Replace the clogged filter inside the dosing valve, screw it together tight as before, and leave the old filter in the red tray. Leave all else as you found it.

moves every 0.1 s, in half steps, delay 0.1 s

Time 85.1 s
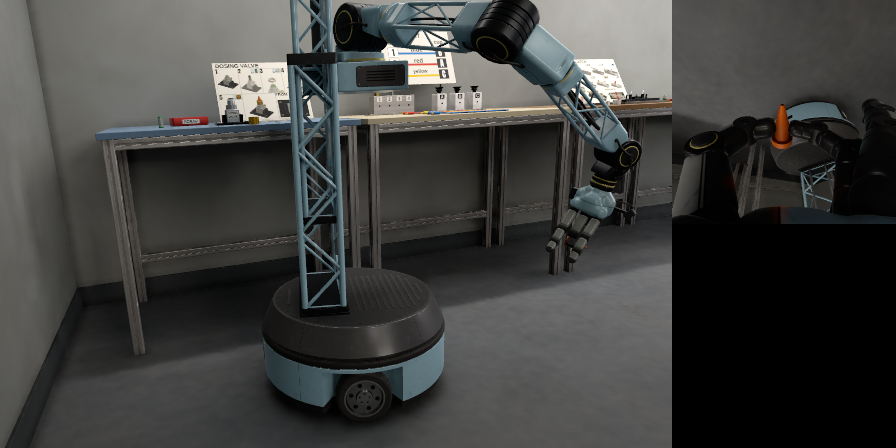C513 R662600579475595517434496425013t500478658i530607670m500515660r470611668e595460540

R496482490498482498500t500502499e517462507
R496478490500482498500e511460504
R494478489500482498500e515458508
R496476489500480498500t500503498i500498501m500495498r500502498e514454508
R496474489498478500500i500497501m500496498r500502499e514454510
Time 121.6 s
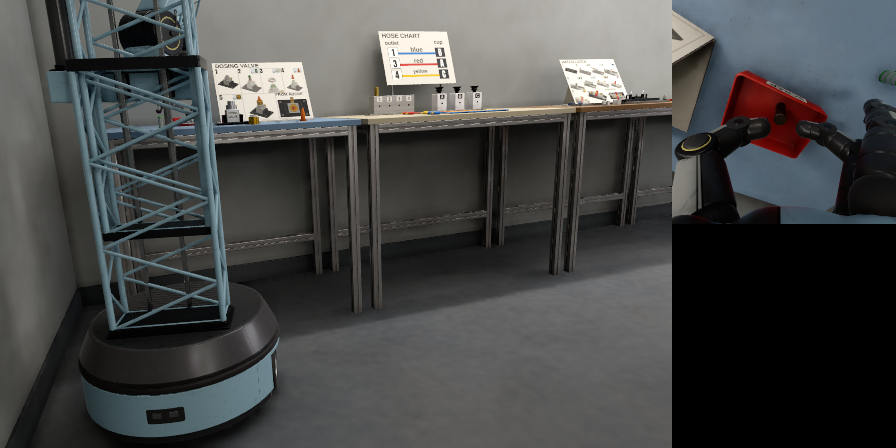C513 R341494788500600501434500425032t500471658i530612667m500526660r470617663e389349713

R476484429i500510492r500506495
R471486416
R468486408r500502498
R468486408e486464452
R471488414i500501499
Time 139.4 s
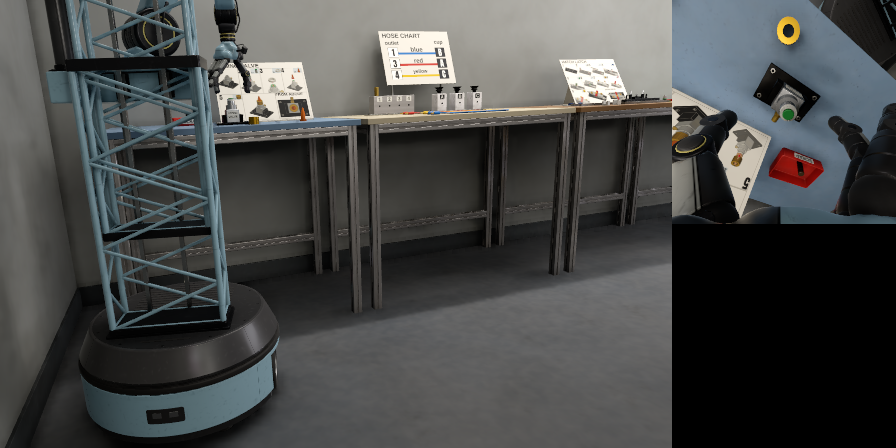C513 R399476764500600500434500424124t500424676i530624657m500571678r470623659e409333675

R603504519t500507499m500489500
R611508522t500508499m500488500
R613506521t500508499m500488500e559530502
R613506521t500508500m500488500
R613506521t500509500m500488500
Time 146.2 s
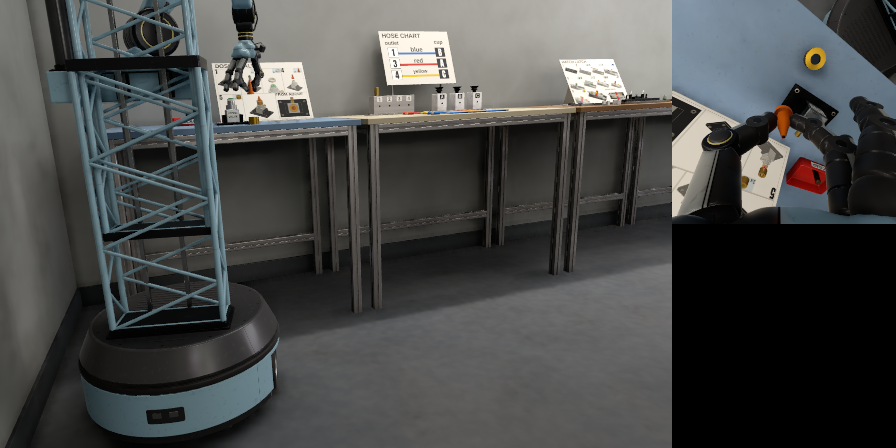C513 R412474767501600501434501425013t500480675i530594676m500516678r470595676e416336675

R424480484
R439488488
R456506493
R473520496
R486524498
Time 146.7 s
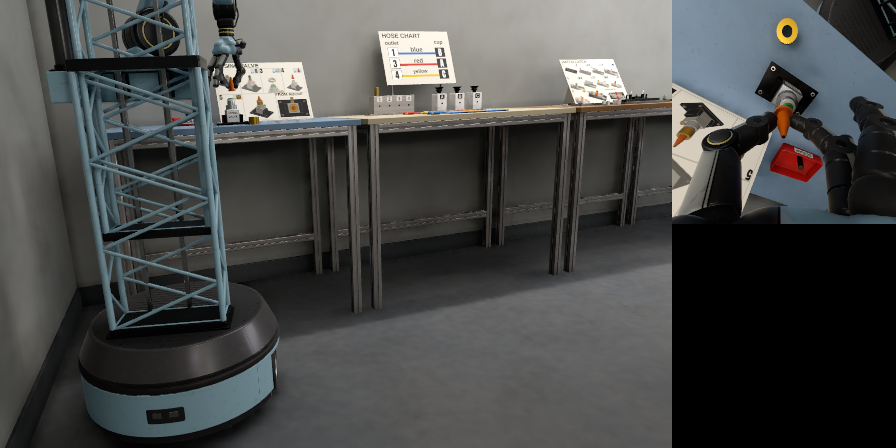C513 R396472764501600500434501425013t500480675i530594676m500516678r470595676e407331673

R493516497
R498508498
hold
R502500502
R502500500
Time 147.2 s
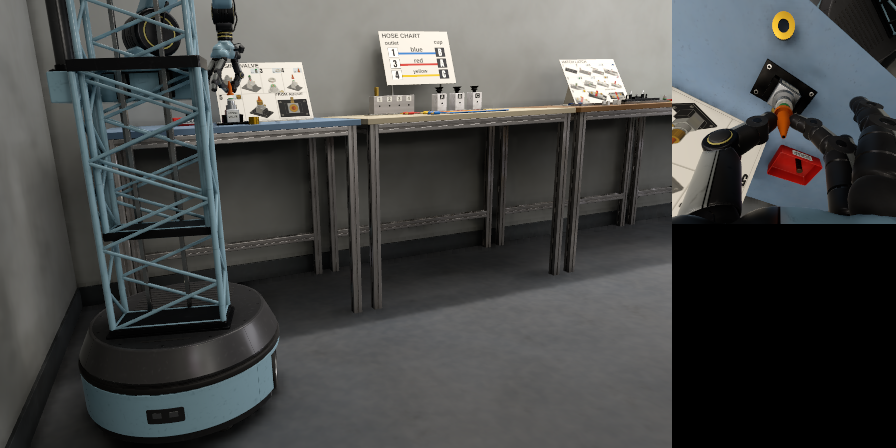C513 R395475764500600500434500425013t500480675i530594676m500516678r470595676e408332676

R502500500
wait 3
R500502498
R499506496
R499512496
R500514498
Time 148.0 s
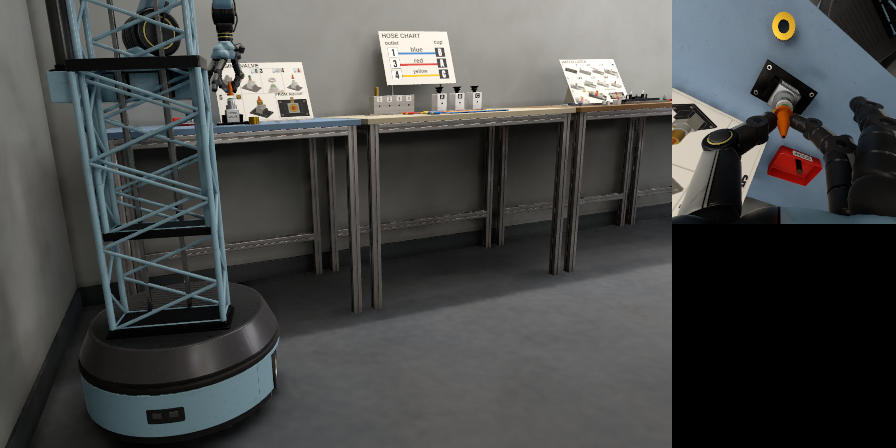C513 R395476763500600500434500425013t500480675i530594676m500516678r470595676e408332676

R500512500
R500510500
R500508500
R498506500
R498504500
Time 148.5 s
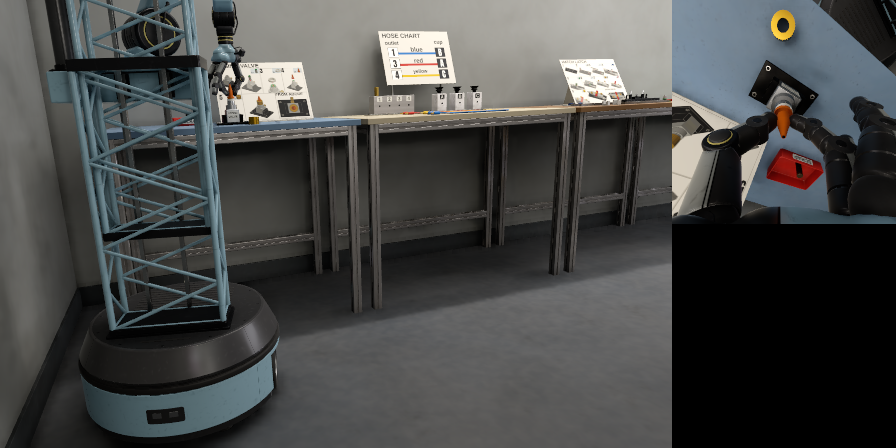C513 R395479763500600500434500425013t500480675i530594676m500516678r470595676e409333677

hold
R500502500
hold
Rt500506498m500490497
R500502500500498500500t500502499m500497499
Rt500499500m500501500
hold
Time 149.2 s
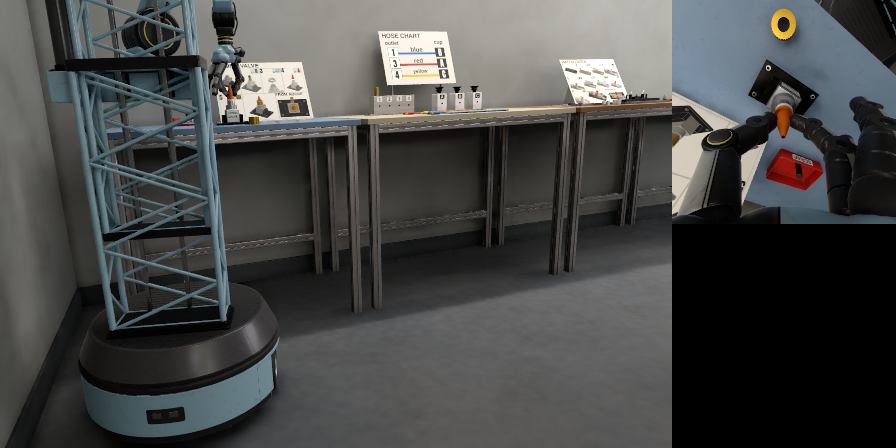C513 R395479763500600500434500425014t500480675i530594676m500517678r470595676e409333678

R500500500t500499500m500501500
Rt500499500
Rt500497500m500503500
Rt500492500i500510495m500508500r500510495
R500498500t500489500i500519489m500511500r500519490
R500488500t500488500i500520489m500512500r500520488
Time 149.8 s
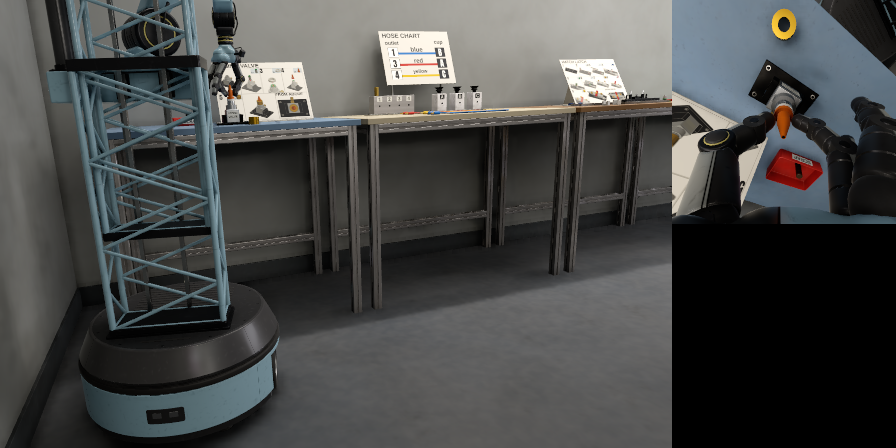C513 R395479763500600500434500425028t500473676i530602672m500524678r470603672e409333678

R500476500t500488500i500519487m500512500r500516489
R500460500t500488500i500513490m500512500
R500448500t500489500i500508493m500511500
R502450498t500493500i500505496m500507500r500506495
R505462495i500503498
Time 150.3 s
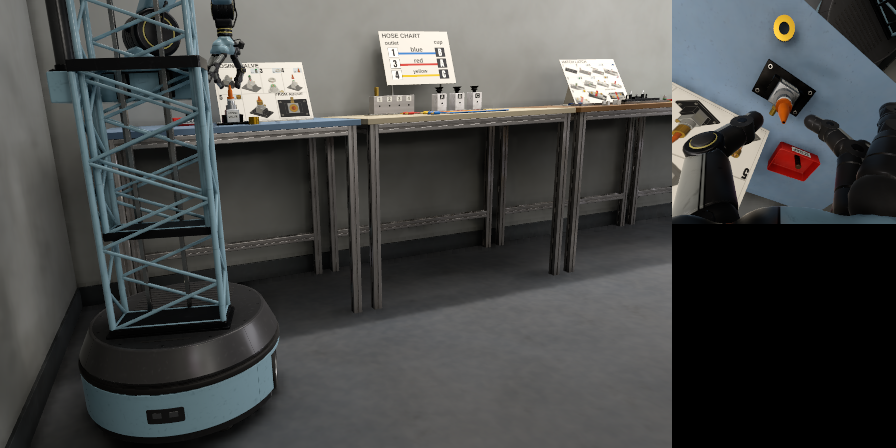C513 R395470763500600500434501425058t500458676i530622659m500540678r470615665e406331673

R518488487r500506495
R531512477
R549536463
R561548455r500505496
R564552448r500505496
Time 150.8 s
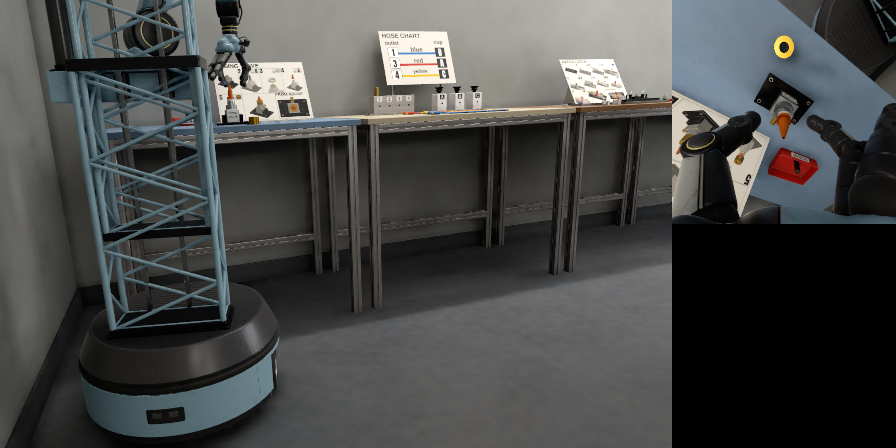C513 R403472757500600500434500425062t500456676i530624658m500542678r470618663e406329668

R563550451r500505496
R553550456r500505496
R545552464
R534556474
R525560480r500502498
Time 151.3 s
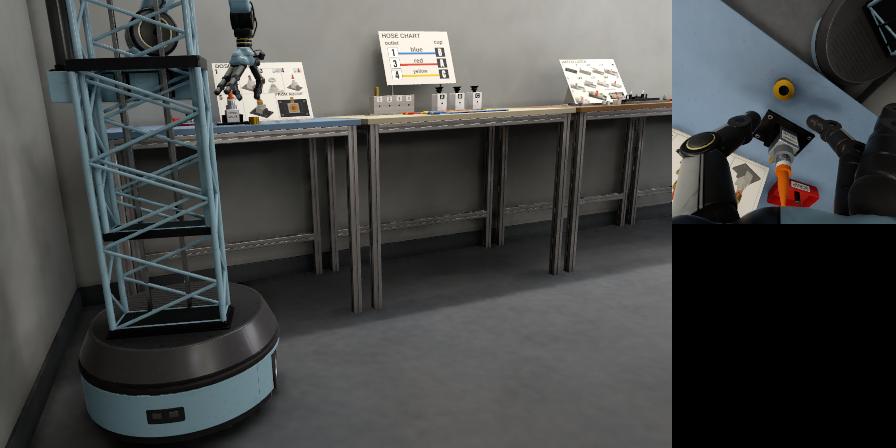C513 R417487746500600500434500424062t500456676i530624658m500542678r470623659e415332667

R516556489
R507546495
R502530498
R500518498
R502508498
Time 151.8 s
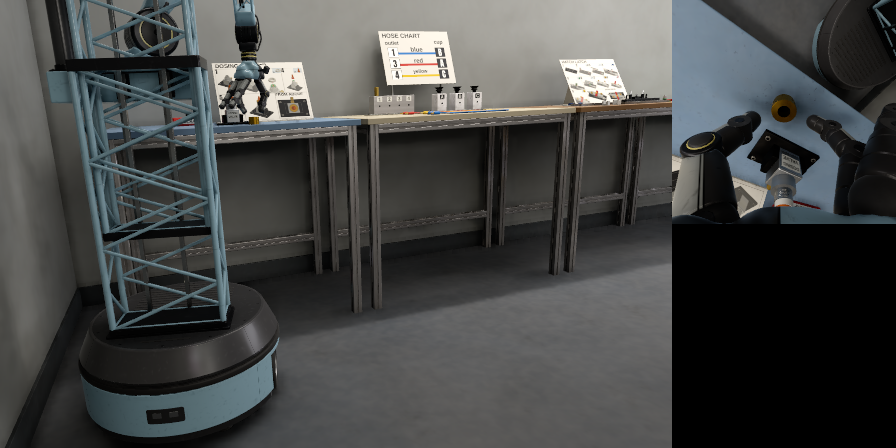C513 R419497744500600500435500424062t500456676i530624658m500542678r470623659e420336673

hold
R500500500
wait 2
R500514500t500503500m500497500r500502498
R500528502t500505500m500495500
R500534502
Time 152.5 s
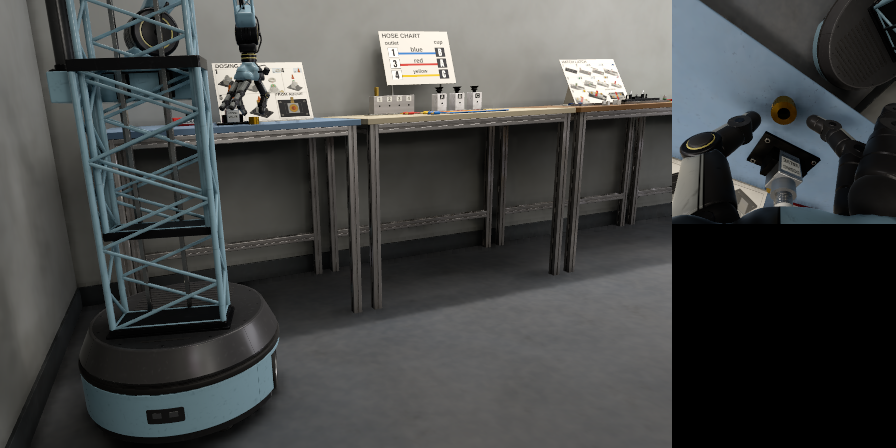C513 R420499744500600500434500425062t500456676i530624658m500541678r470623659e421337674

R500530500t500505500m500495500
R500522498t500505500m500495500
R500514500t500505500m500495500
R500508500t500505500m500495500
Rt500505500m500495500
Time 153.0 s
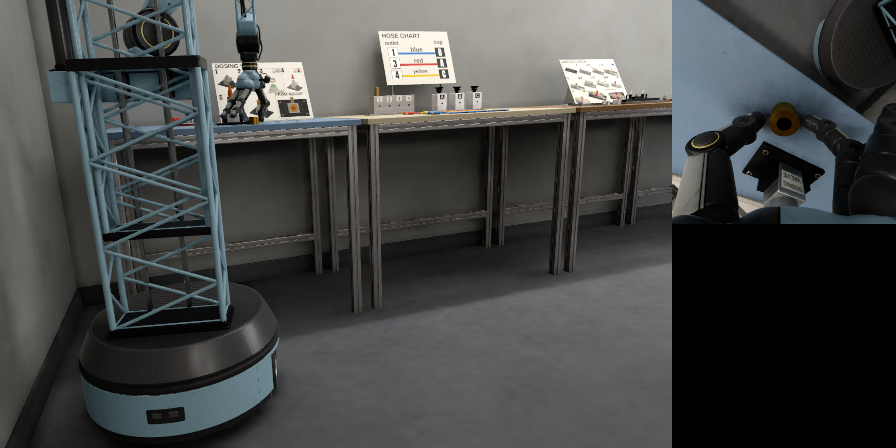C513 R420506744500600500434500424046t500464676i530624658m500533678r470622660e423341679

Rt500505500m500495500
Rt500505500m500495500
Rt500505500m500495500
Rt500501500m500501500
Rt500510497i500499501m500484495r500501499
R500498500t500520493i500495504m500468487r500498502
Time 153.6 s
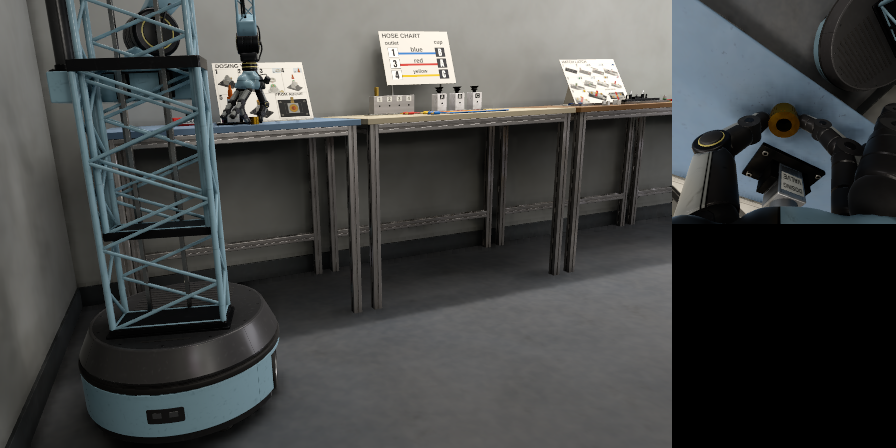C513 R420506744500600500434500424037t500469676i530624658m500529678r470622660e423341679

R500490500t500529488i500492507m500456478r500494505
R500478500500498500500i500492507m500458479r500492506
R498456500500490500500t500529488i500492506m500458479r500491507
R498438500500482500500i500492506r500493505
R494422503500476500500i500493505r500493505
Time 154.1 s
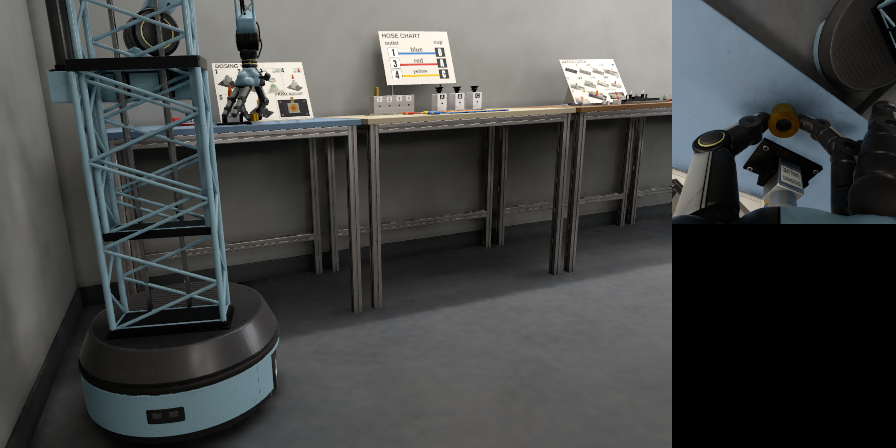C513 R420502744500600500437500423032t500471675i530615665m500526677r470614666e422339676

R493416505500472502500t500528489i500493505r500496503e488472441
R490416510500472502500i500496502r500497502e485476446
R486422513500472500500e480478457
R480432516500474500500
R477438518500476500500
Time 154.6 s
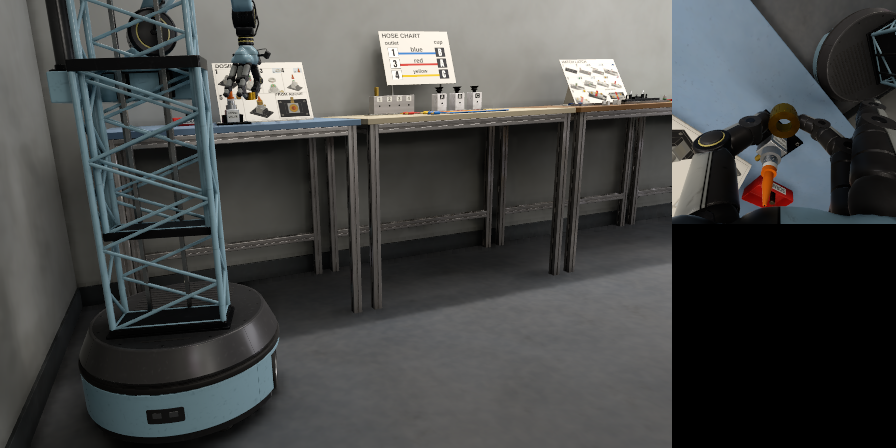C513 R417479746500600501459501409032t500471675i530603673m500526677r470605672e415330661

R475446520498478502500
R469452523498480502500
R466462526500480500500
R463468531500480500500
R453470536500478500500e507506515
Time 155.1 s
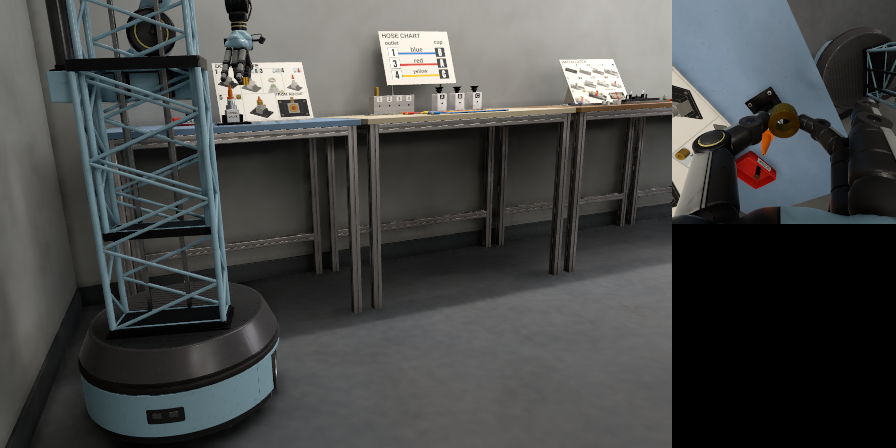C513 R410467751500600500475500403032t500471675i530601675m500526677r470604673e412329659

R450472541500476500500e529518517
R450476539500476500500e550528520
R453482536500478502500e547528525
R464500528500484502500e531522527
R475514520500488500500
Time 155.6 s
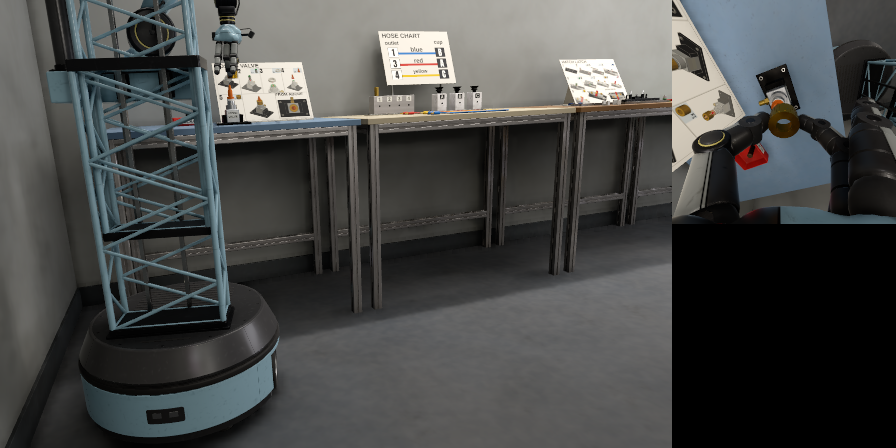C513 R397461762500600500497500400032t500471675i530601675m500526677r470604673e421334665

R487520508500492500500
R496514503
hold
hold
R500500500
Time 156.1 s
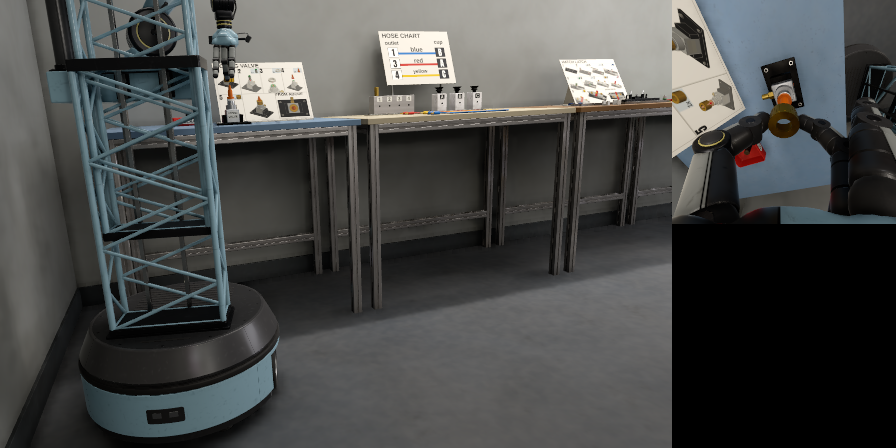C513 R395464764500600500502500400032t500471675i530601675m500526677r470604673e422336668

hold
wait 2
R500510498
R499522496
R500530498
R500532500
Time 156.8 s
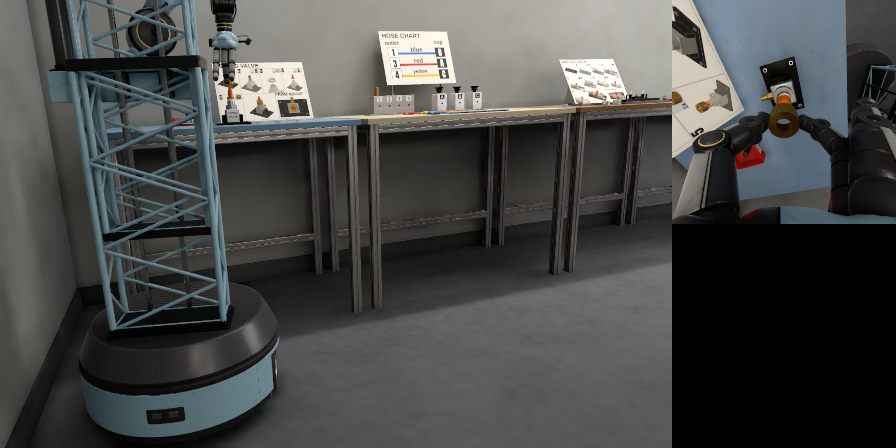C513 R395468763500600500502500400032t500471675i530601675m500526677r470604673e423337669

R500532500
R500532500
R500530498
R500528500502498500500
R500520500
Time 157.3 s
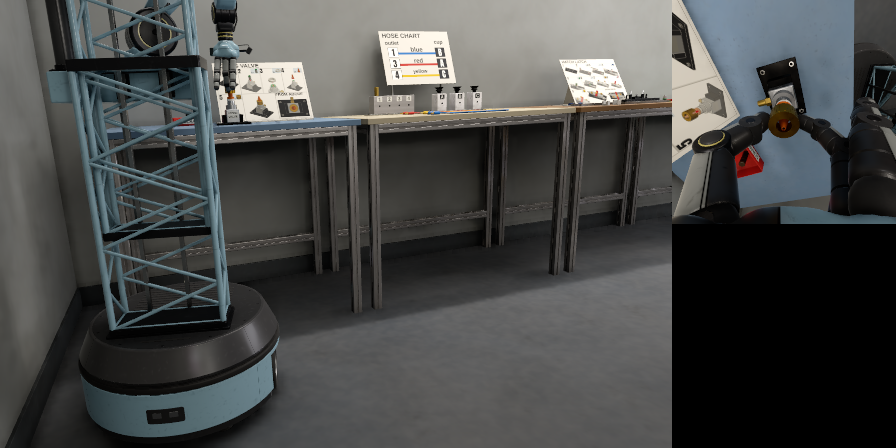C513 R395476763500600500502500400032t500471675i530601675m500526677r470604673e425340674

R500512500500500500500
R500506500
R500506500
R500508500
R498512500
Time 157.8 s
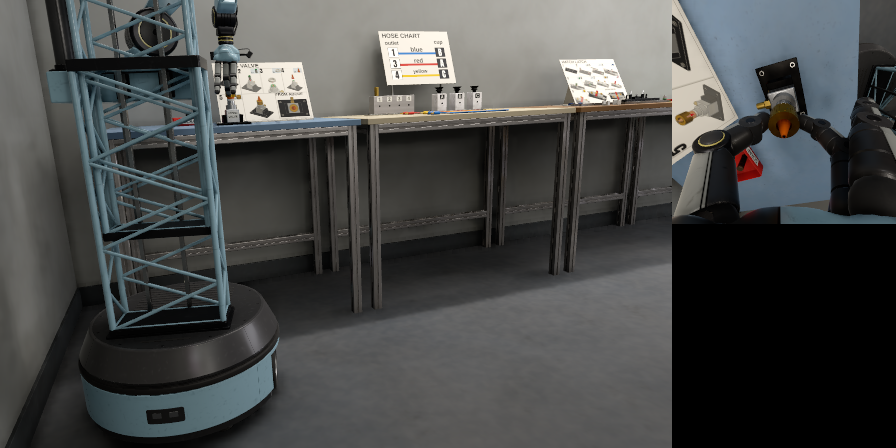C513 R395479763500600500502500400032t500471675i530601675m500526677r470604673e426341676

R498512500
R500510498
R502510498
R502514500
R502514500
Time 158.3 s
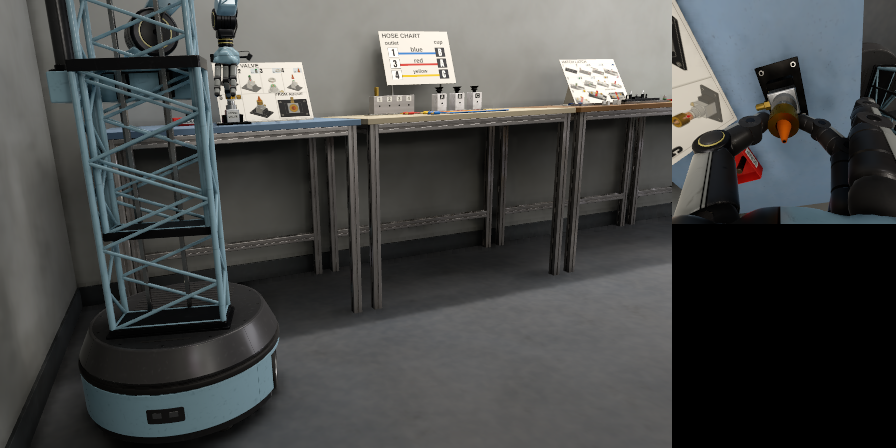C513 R395481764500600500503500400032t500471675i530601675m500526677r470604673e427342677

R502514498
hold
hold
hold
R502506498
R502500498
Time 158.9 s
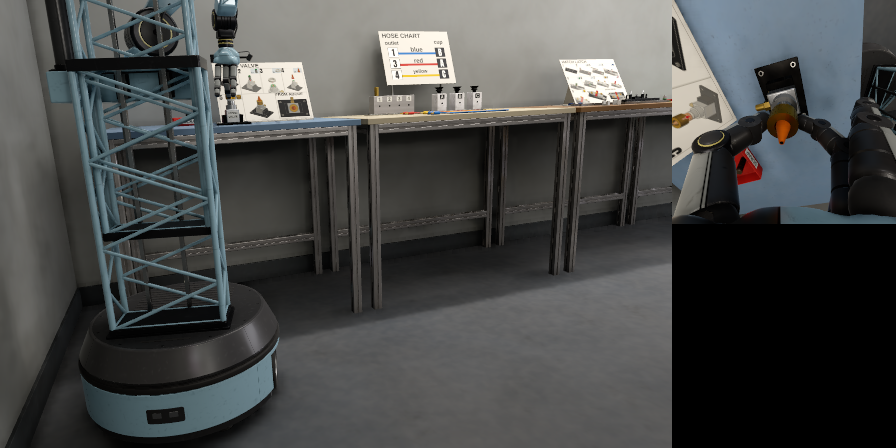C513 R395482764500600500503500400032t500470675i530601675m500525676r470604673e427342678

R502498498
R502496498
R500496498
R500496500
hold
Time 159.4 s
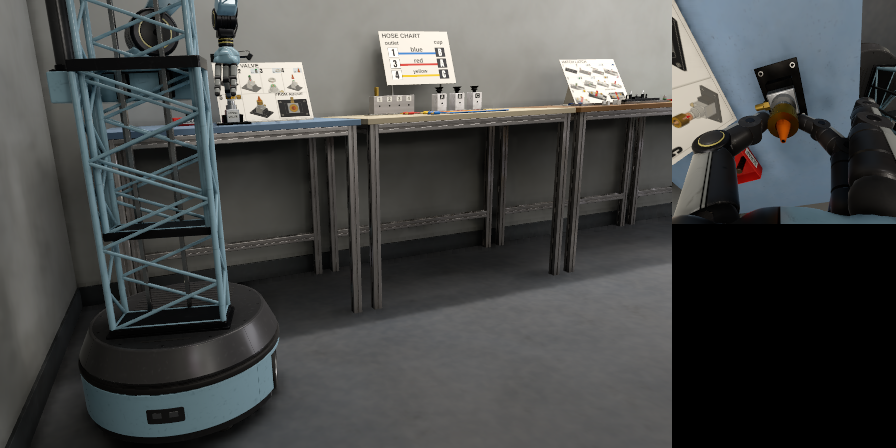C513 R395481763500600500503500400032t500470675i530601675m500526677r470604673e426342677

hold
hold
R500498498
R500496498
R500496498
R500498498
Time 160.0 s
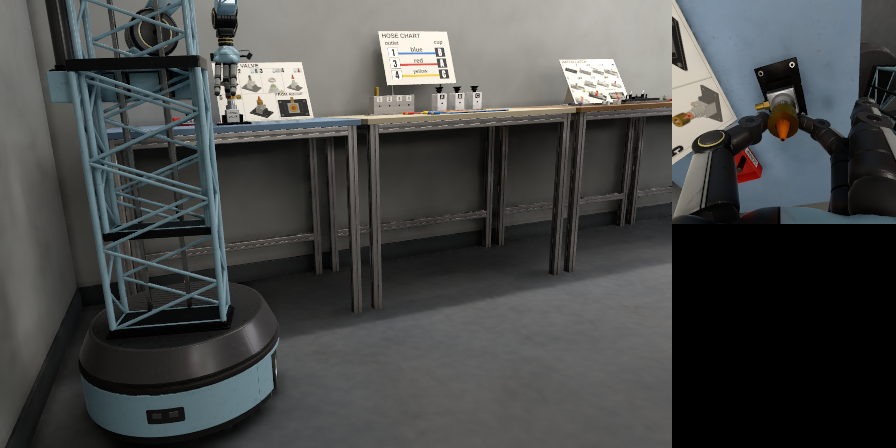C513 R395480763500600500502500400032t500470675i530601675m500526677r470604673e426341676

R500502498
R500504498
R500506500
R500506500
R500506502
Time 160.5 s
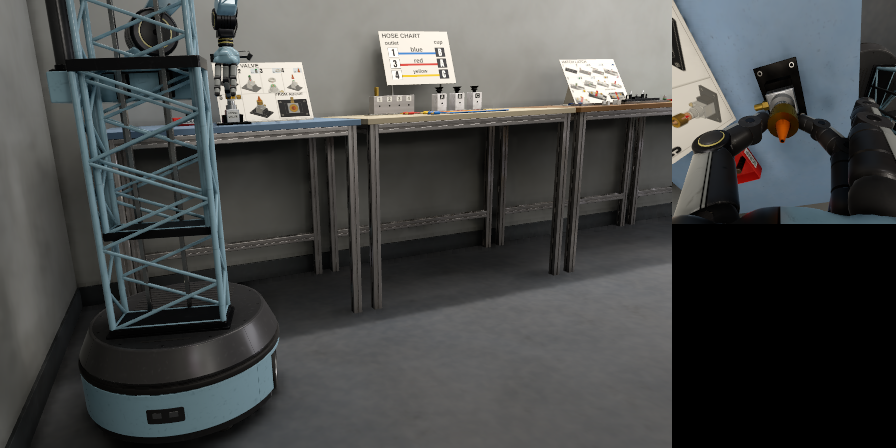C513 R395481763500600500502500400032t500470675i530601675m500526677r470604673e426341677

R500504502
R500504502
R500504502
R500504500
R500504500
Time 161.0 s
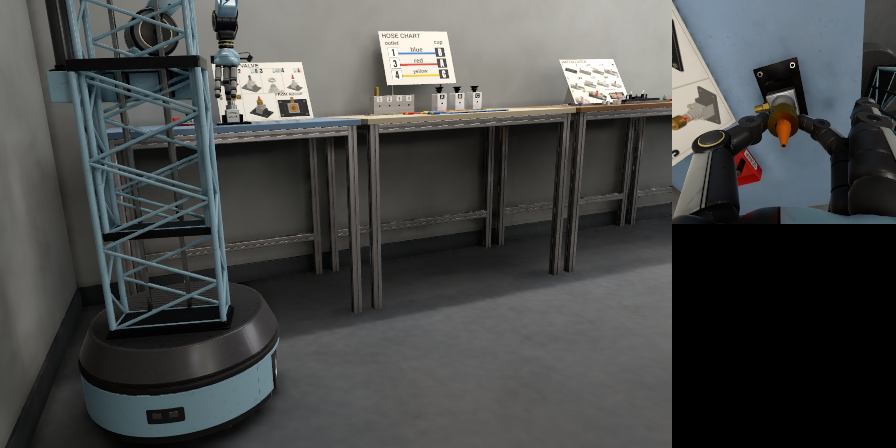C513 R395483763500600500502500400032t500470675i530601675m500526677r470604673e427342678

R500502500
hold
hold
R500500500500512500500
R500502500500526500500
R500502500500548500500
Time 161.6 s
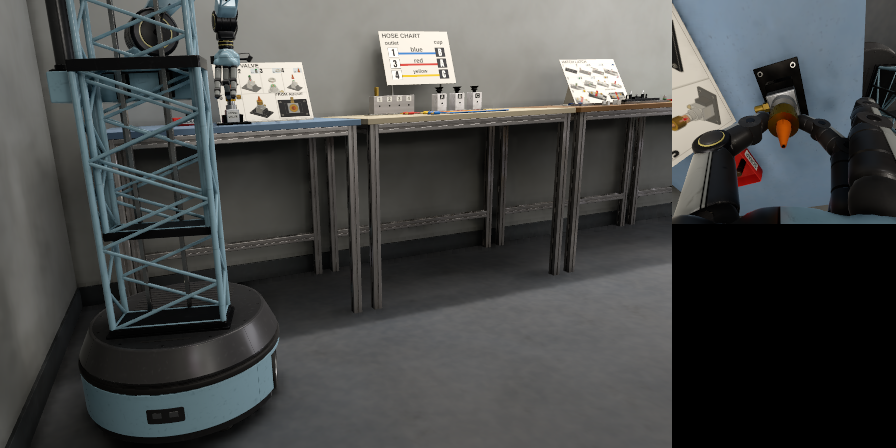C513 R395483763500600500500500400032t500471675i530601675m500526677r470604673e426342678

R500502500498568500500
R500502500498586500500
R500502500498598500500
R500500500498604500500i500507496m500457479r500503498
R500502500498604500500
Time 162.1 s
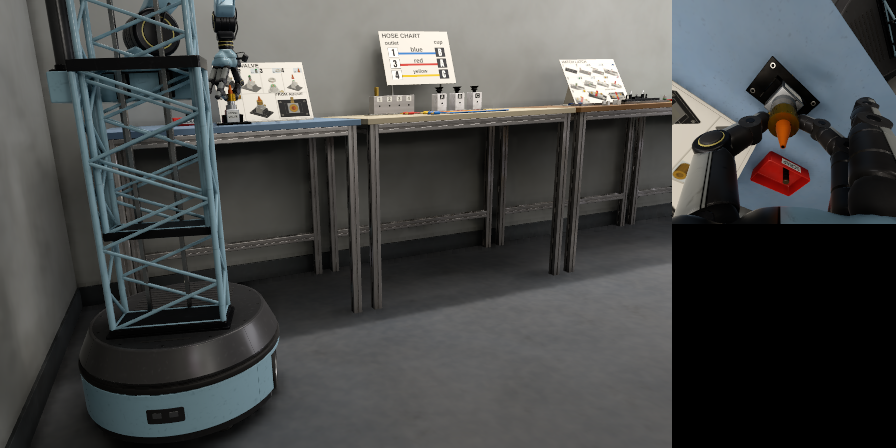C513 R395483764500600500433500426032t500471675i530601675m500526677r470604673e413336680

R500502500500602500500
R498502500500602500500e461488507
R498502500498600500500
R498502500498598502500
R498502500500598502500
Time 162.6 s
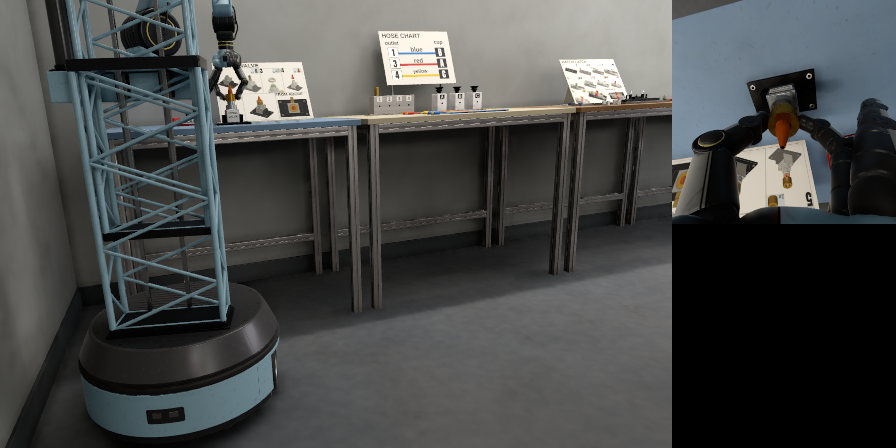C513 R395483764500600500400500500032t500471675i530607671m500526677r470605673e404333681

R498502500500600500500
R498502502498600500500
R498502502498598502500
R498502502500598502500
R498502502500598500500
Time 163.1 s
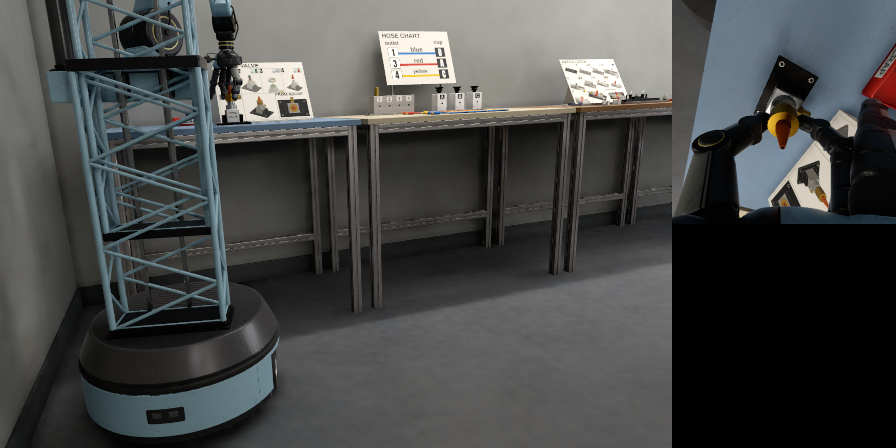C513 R395483764500600500445500584032t500471675i530607671m500526677r470605672e393331683

R498502502500600500500
R498502502500600500500
R498502502500598500500
R498502502500598500500e477498506
R500502502502600500500
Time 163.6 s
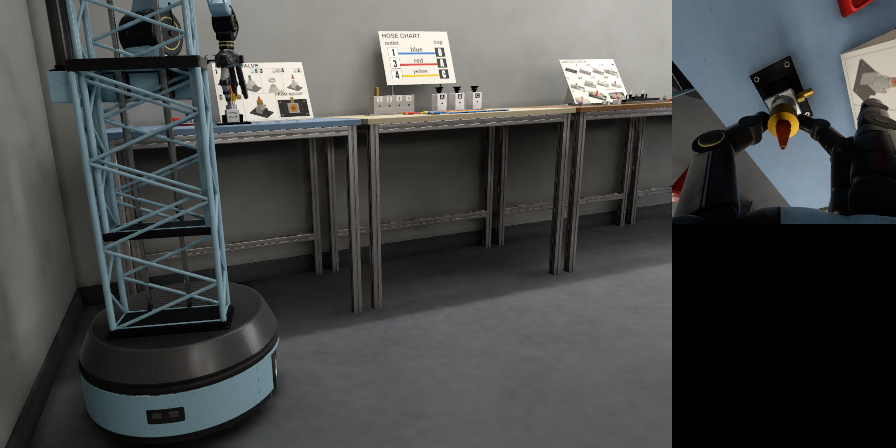C513 R395483764500600500523500597032t500471675i530607671m500526677r470605672e386330685

R500502502502598500500
R500502502500596500500
R500502502500596500500
R500502502500596500500
R500502502500594500500
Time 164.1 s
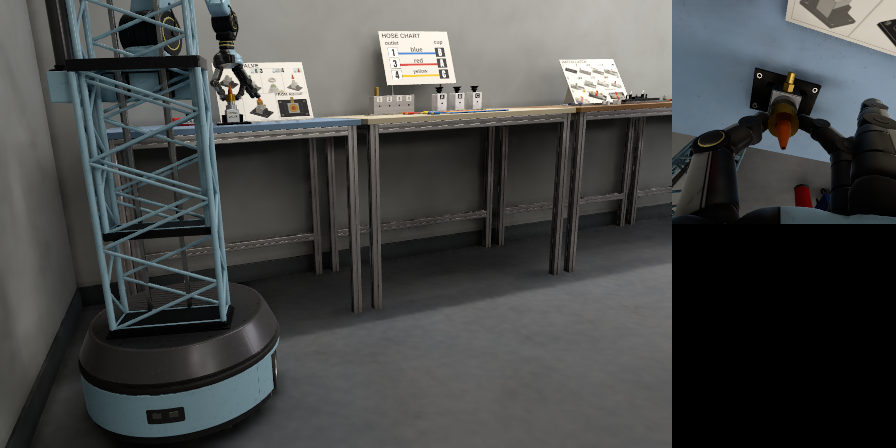C513 R395483763500600500593500536032t500471675i530607671m500526677r470605672e377330686

R500502502500594500500
R500502502500594500500
R500502502500594500500
R500502502498594500500e477504508
R500502502498596500500
